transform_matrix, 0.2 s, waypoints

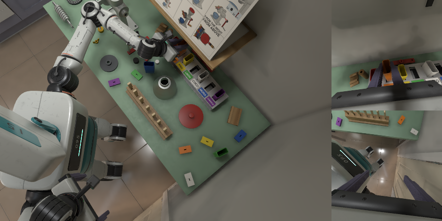R 250 -170 328, 0 0 -100, 64 -77 0, 128. L 524 498 135, 58 50 -64, 66 -75 0, 26. Camera 474 -51 1063, -1 23 -97, 100 6 0
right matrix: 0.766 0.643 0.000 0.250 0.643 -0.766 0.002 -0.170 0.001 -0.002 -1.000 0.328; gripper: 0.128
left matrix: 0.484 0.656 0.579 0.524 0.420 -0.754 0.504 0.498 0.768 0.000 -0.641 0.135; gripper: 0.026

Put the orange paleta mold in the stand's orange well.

right matrix: 0.767 0.642 0.000 0.250 0.642 -0.767 0.002 -0.170 0.002 -0.002 -1.000 0.328
left matrix: 0.482 0.661 0.575 0.524 0.418 -0.750 0.512 0.497 0.770 -0.007 -0.638 0.128; gripper: 0.021
